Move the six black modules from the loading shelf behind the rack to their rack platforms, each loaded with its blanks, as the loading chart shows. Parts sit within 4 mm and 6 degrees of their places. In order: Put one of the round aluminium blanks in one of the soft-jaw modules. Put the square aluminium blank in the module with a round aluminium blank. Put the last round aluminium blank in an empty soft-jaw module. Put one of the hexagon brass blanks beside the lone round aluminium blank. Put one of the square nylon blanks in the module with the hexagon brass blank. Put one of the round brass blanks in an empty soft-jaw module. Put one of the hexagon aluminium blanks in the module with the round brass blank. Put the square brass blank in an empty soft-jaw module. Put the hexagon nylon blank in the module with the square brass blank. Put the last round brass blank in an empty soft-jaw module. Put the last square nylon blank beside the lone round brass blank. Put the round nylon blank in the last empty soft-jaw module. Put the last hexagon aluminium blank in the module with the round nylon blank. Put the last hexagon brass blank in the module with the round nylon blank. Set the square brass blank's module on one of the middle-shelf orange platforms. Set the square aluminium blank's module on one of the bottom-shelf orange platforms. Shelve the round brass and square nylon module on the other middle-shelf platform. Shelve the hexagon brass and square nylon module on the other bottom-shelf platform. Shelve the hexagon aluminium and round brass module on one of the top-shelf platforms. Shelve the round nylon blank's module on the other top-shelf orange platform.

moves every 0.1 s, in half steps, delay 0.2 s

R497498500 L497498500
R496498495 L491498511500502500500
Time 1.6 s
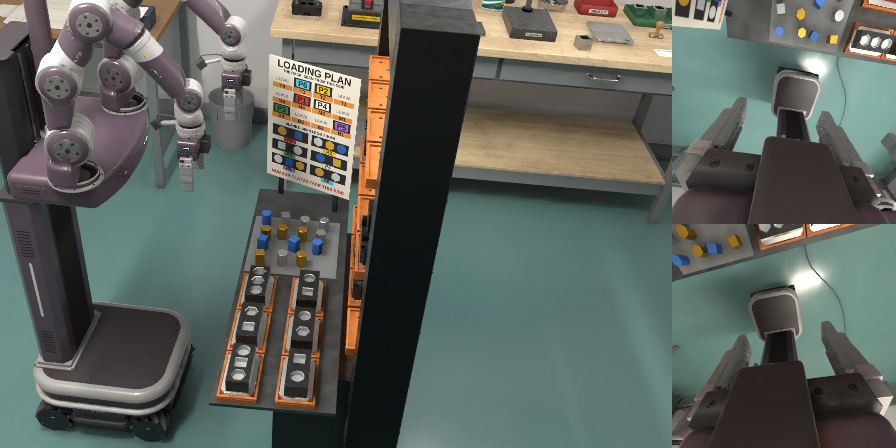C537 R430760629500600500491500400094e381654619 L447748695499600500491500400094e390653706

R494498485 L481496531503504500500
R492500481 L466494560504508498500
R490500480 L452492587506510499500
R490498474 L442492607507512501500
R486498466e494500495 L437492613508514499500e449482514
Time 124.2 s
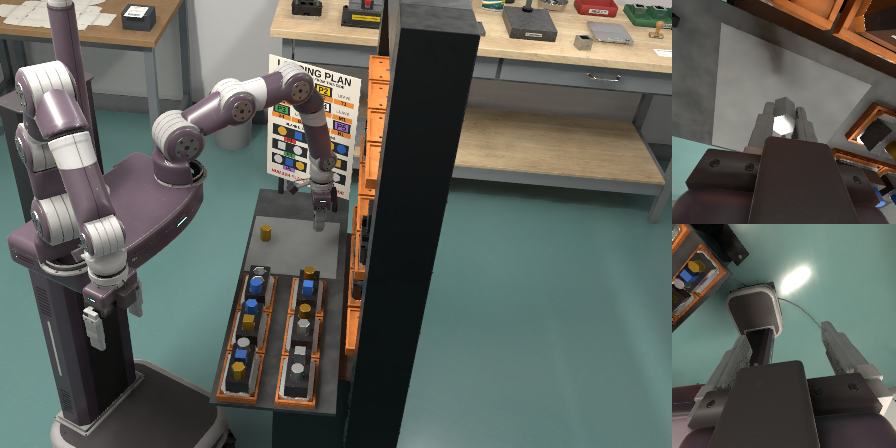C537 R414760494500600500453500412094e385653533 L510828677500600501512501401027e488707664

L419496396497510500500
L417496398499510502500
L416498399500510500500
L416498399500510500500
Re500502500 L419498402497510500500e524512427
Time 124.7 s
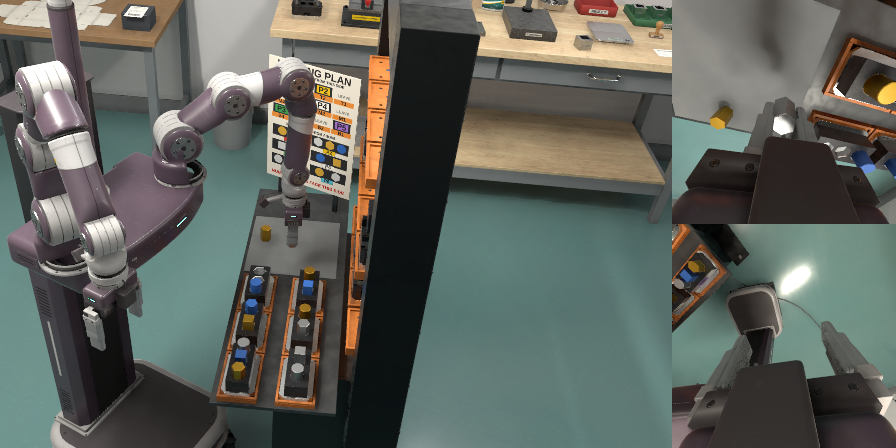C537 R414760494500600500453500412094e385653533 L488826649500600501502501400027e490699649

L426498409497508500500
L443504433497506500500
L463508456
L482506478499502502500
hold
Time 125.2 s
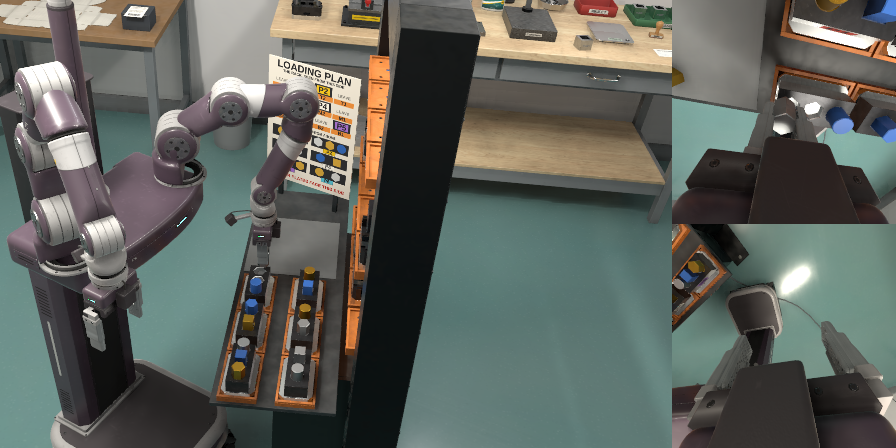C537 R414760494500600500453500412094e385653533 L472827630500600501496501400027e494703631

hold
hold
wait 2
L499504502
L499508502498502499500
L500510500
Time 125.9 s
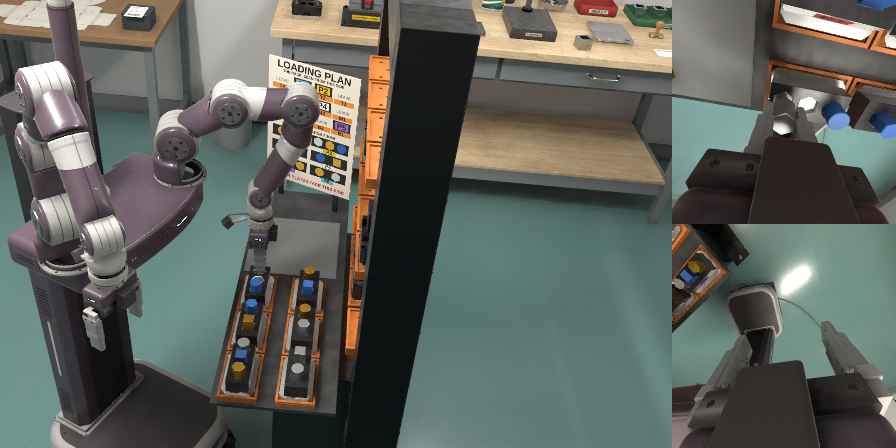C537 R414760494500600500453500412094e385653533 L471827629499600500496500400027e495704630

L500510500
L498510499
L497510500
L499510502
L500510500
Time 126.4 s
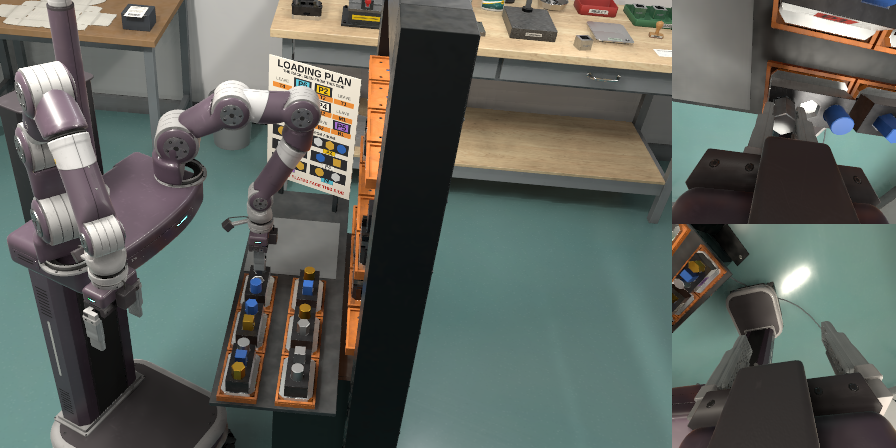C537 R414760494500600500453500412094e385653533 L471830629500600500495500400027e495707631

L498510499
L498510499
hold
hold
L500500500500500500515
